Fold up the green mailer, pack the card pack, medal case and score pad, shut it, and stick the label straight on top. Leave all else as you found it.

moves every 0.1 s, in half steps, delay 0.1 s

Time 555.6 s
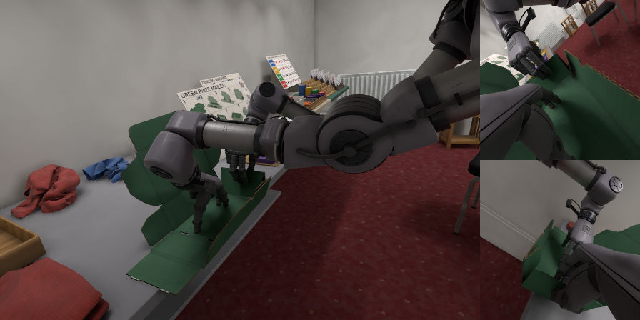C521 R495579427487598483442479422011t515536623i522560624m505563625r488541559l473539553e584562428 L471588396490599507457502410096t515511622i526394624m505394625r489460566l473462559e538529347

R506504504471500519500t504524490i499488496m500485493r500500499
R506504504471500519500t504525489i499488495m500484492
R504504500485502511500
R500504496505502496500t504526488i499487494l500500499
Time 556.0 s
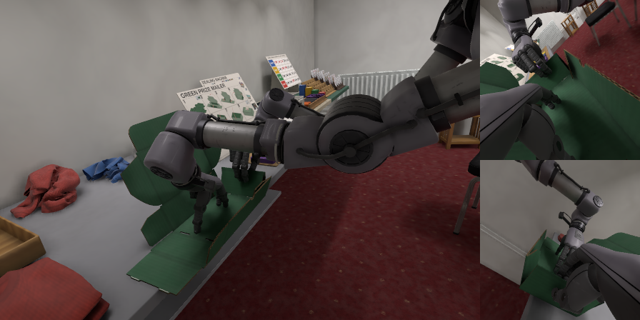C521 R496579428479593471444464425008t515537622i522559624m505561624r488541558l473539553e591564436 L471588396490599507457502410096t515511622i526394624m505394625r489460566l473462559e537529347

R497502488519500485500 Lm500504502
R497504488524500480500t505527488i499487495m500484492r500501499
R497504488524500480500t505529486l500501499
R498506490526502480500t505531485i499488495
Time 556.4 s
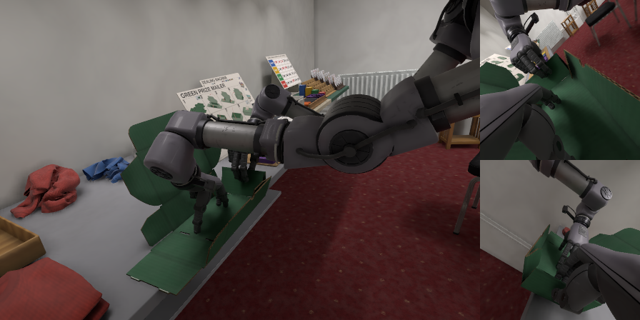C521 R495579427489598485442482421009t515535623i521557623m505560623r488542558l472539552e583561428 L471588396490599507457502410096t515511622i526394624m505394625r489460566l473462559e538529347

R498508490526502480500t505533483
R499510492526500480500t506535482r500500499 Lm500504502
R501510493521500484500t506537481
Rt507539479
